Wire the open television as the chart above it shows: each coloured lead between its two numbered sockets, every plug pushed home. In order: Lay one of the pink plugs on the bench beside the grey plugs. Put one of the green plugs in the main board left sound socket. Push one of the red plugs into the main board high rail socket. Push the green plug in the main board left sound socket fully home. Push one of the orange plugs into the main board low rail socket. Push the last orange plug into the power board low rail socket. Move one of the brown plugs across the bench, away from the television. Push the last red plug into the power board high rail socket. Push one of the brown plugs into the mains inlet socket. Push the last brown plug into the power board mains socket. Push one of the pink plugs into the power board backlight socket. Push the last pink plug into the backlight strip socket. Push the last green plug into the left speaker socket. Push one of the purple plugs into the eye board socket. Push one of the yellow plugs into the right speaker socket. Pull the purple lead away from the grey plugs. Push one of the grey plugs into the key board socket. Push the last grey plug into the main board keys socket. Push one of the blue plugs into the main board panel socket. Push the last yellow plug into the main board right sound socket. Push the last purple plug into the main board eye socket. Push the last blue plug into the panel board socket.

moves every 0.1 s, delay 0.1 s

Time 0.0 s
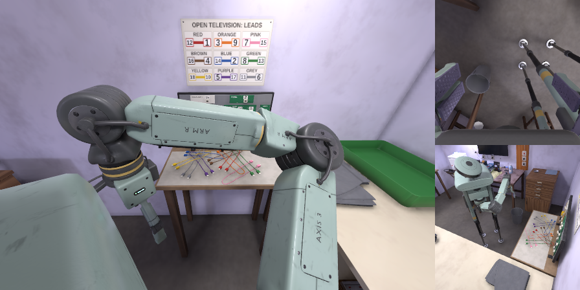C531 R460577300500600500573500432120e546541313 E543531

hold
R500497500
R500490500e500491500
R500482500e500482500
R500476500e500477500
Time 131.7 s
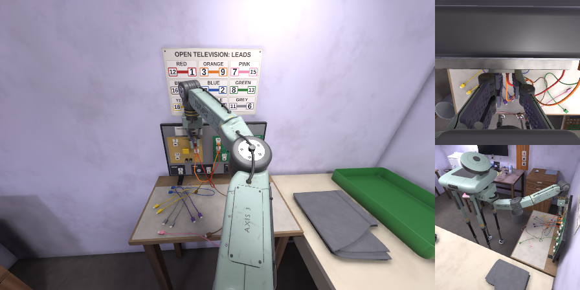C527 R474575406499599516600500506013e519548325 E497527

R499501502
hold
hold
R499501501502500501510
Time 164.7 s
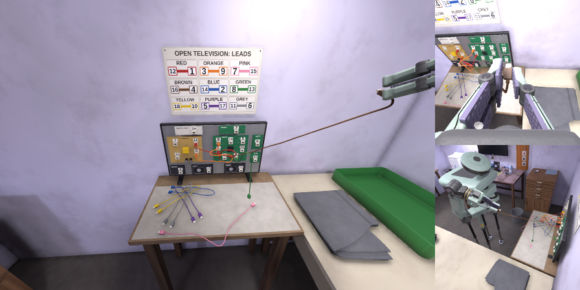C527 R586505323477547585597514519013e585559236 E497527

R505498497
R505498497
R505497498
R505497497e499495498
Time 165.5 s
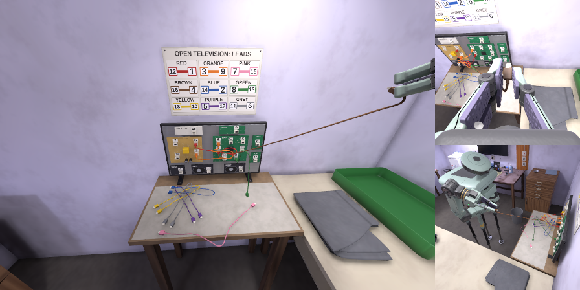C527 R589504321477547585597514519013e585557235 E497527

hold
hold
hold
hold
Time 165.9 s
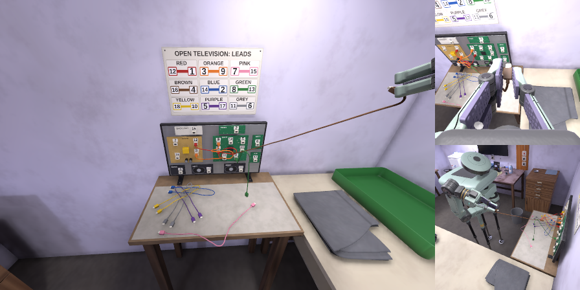C527 R590504321477547585597514519013e585557235 E497527

hold
hold
hold
hold
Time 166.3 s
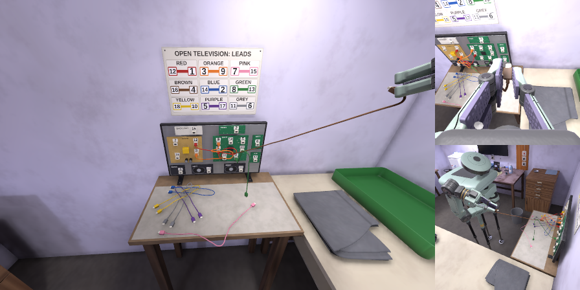C527 R590504321477547585597514519013e585557235 E497527

hold
R501500499
R503499497
R505498496
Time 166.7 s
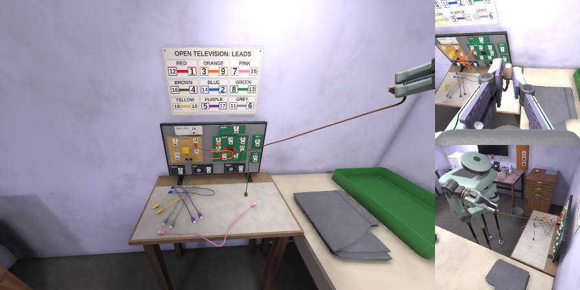C527 R590504321477547585597514519013e585557235 E497527

R505498496
R505498497
R505498497
R505498497
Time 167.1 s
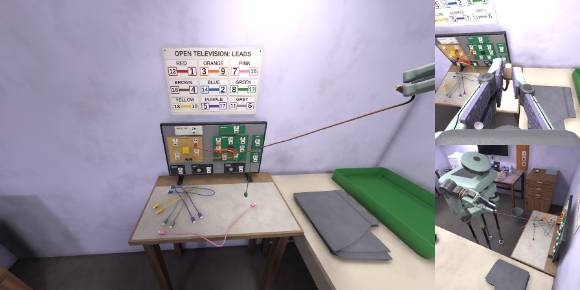C527 R592503320477547585597514519013e585556235 E497527

R505498497
R505498497
R505498496
R505498496
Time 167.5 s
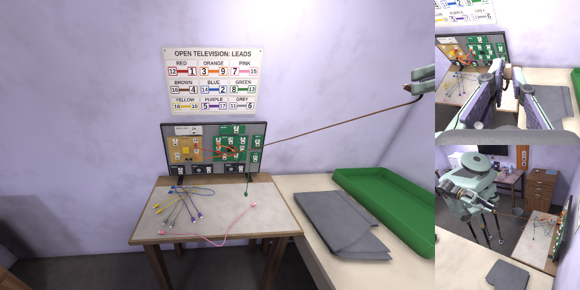C527 R594503319477547585597514519013e584556235 E497527

R505498497
R505498497
R504499497
R504498497
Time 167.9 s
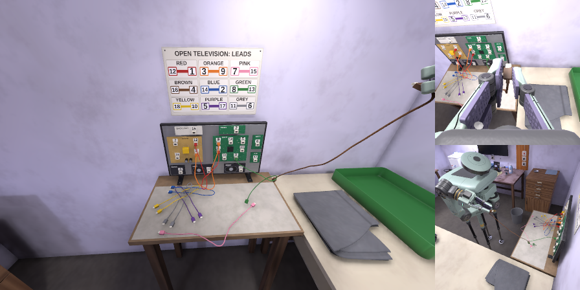C527 R596502317477547585597514519013e584555235 E497527

R505498497
R505498497
R505499497
R504498497
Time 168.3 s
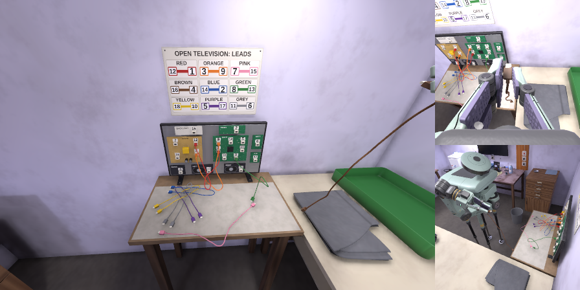C527 R598501316477547585597514519013e584554235 E497527

R505498497
R505498497
R505499497
R504499497
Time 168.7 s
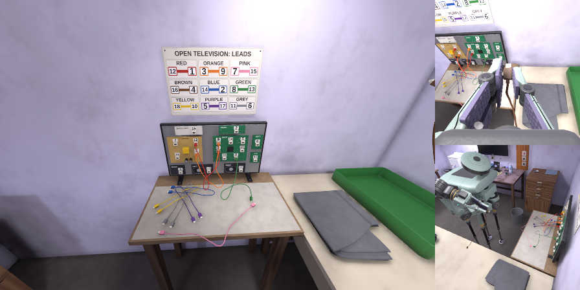C527 R600500315477547585597514519013e583552235 E497527

R504498497
R505498497
R505499497
R505499497
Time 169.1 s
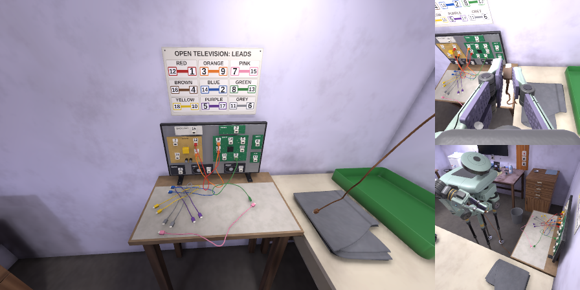C527 R602500313477547585597514519013e583551235 E497527

R505498497
R505498498
R503499499
hold
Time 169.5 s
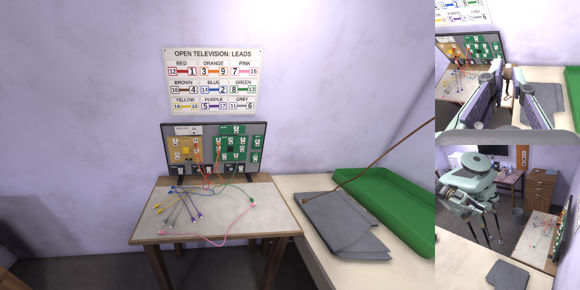C527 R604499312477547585597514519013e582550236 E497527

hold
hold
hold
hold
